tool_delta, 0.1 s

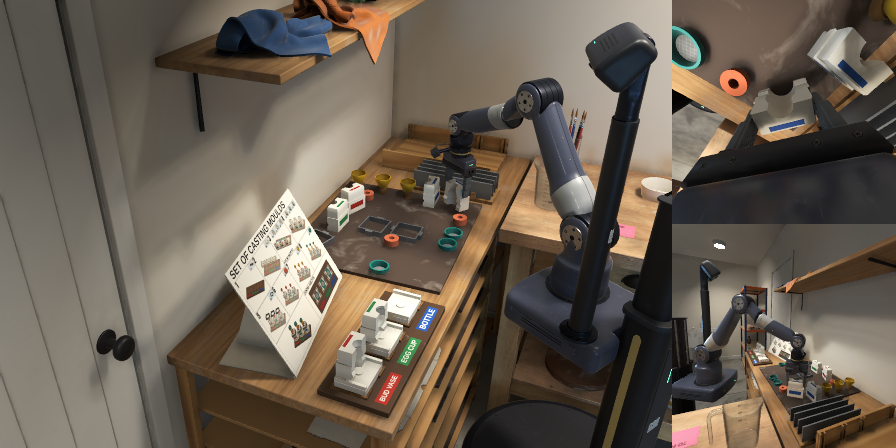R 382 954 1878, 0 100 0, -50 0 86, 74. Base. Camera 1050, 0 50 87, 100 1 0

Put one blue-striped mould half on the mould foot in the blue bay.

R522486463500500492490 B500500500
